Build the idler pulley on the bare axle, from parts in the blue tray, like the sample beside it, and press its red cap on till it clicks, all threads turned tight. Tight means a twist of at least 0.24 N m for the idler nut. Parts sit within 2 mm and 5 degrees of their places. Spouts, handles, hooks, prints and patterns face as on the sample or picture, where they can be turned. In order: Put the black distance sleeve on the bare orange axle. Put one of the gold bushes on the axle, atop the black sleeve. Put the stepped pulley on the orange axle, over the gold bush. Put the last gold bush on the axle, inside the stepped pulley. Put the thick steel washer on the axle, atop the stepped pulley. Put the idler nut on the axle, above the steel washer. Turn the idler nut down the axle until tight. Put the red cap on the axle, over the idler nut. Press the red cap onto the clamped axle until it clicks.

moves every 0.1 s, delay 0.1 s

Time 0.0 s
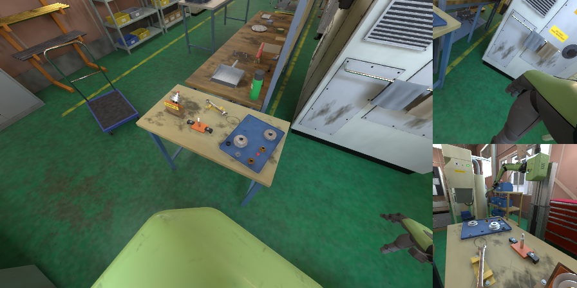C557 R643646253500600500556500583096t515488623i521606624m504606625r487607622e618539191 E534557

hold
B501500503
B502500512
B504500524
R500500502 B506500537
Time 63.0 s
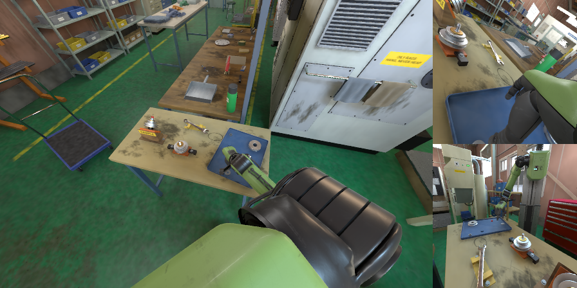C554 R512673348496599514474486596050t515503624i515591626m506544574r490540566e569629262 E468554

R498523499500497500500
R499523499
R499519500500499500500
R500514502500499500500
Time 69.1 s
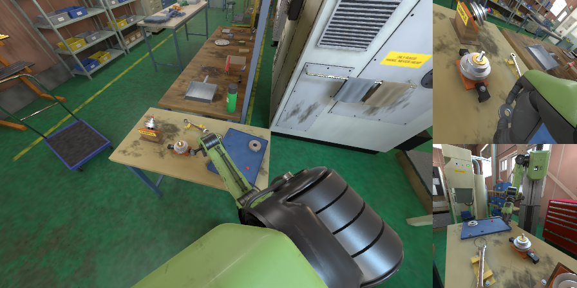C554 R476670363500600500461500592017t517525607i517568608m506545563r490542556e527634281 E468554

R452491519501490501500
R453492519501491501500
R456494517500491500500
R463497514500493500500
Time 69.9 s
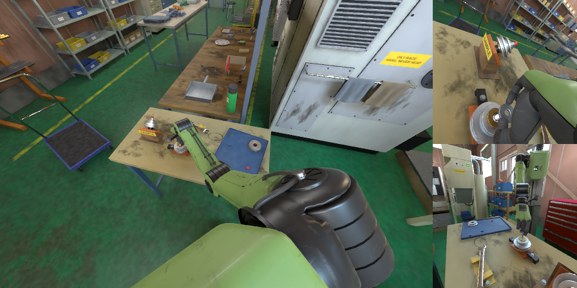C554 R444667376501600499441501580017t517525607i517568608m506545563r490542556e502621298 E468554

hold
R500500500
R500503500
R500506501
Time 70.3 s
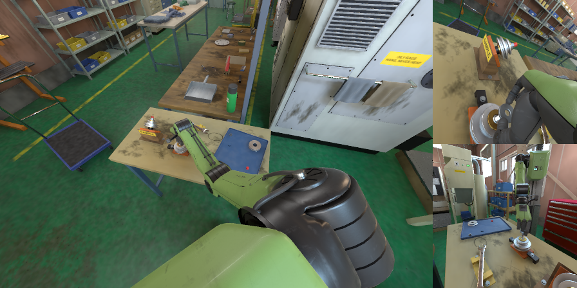C554 R444667376500600500440500580017t517525607i517568608m506545563r490542556e502621298 E468554

R500508500
R500506500
R500508500
R500510500
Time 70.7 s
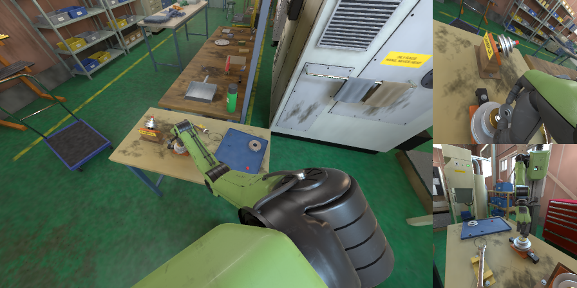C554 R444670376500600500441500580017t517525607i517568608m506545563r490542556e502621298 E468554

R500512500
R500512500
R500509500500501500500
hold
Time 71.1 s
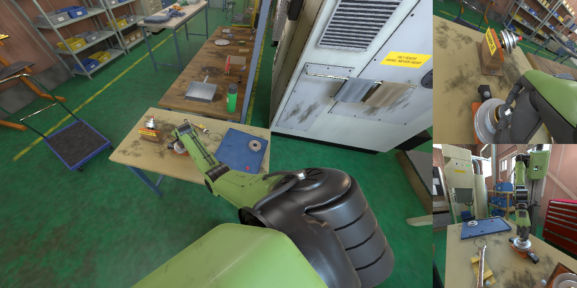C554 R444675376500600500441500580017t517525607i517568608m506545563r490542556e502621298 E468554

R500501500500500500500
hold
hold
R500500500t500503499i501496499
R500498500t500499500i500499500
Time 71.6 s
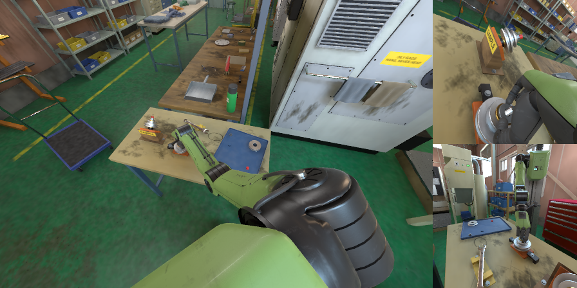C554 R443676376500600500441500581017t517525607i517568608m506545563r490542556e501621299 E468554

R502490500t500498500i500502500
R505482502500502500500t500497500i500503500
R518482507500505500500t499494500i499507500m500499502r500499502
R532488511500510500500i499507500m500499506r500499505
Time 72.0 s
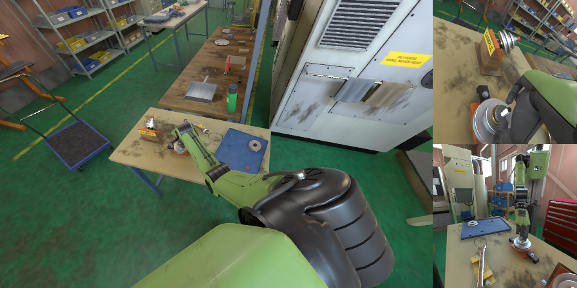C554 R445672377500600500442500581019t517523607i517569608m506545563r490542556e502621298 E468554

R541498514499514501500r500499505
R544504515499517502500m500500506r500499506
R542506515499518503500m500500505r500499505
R539506514499518504500m500500504
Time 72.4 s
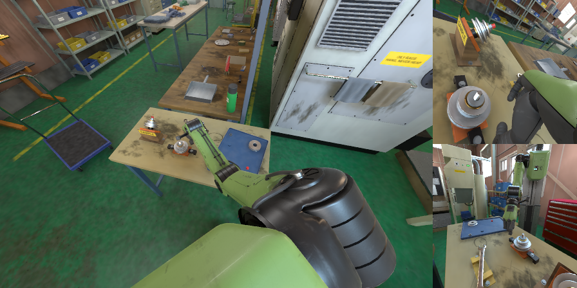C554 R460670382498600499458500591027t516518607i516576608m506543570r490541562e512624299 E468554

R538506513499518504500r500500502
R539506513499518504500
R540506514499517504500
R540506514499517504500
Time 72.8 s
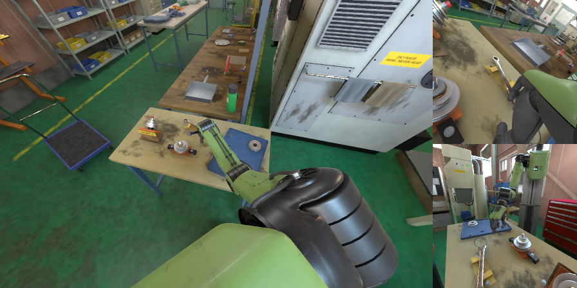C554 R476672388491600499484500599027t516518607i516576608m506543574r490540566e522625300 E468554

R539506514500517504500
R540506513500518504500
R541506513500518504500
R542506514501518504500
